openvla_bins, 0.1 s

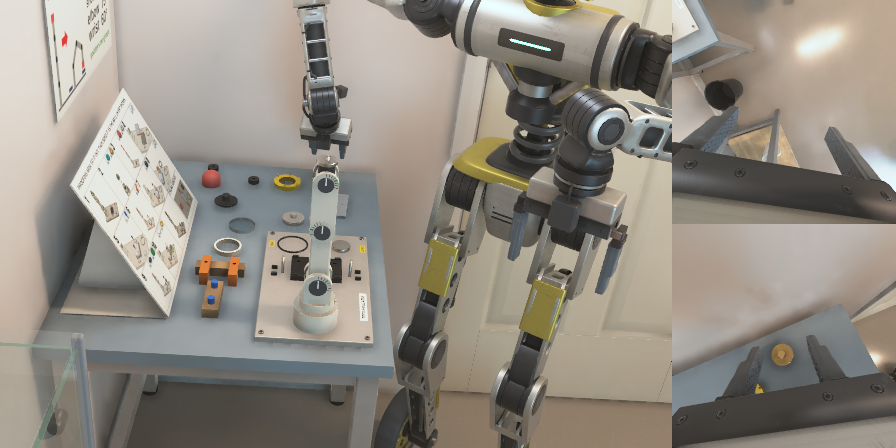R -18 -173 1964, 5 43 90, 98 16 -13, 57. L 290 55 1089, -8 86 51, 83 34 -44, 110. Base. Camera 936, 8 -86 -51

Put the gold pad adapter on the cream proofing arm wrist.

126 131 130 128 128 128 131 128 128 128 128 128 128 255 128 128 128
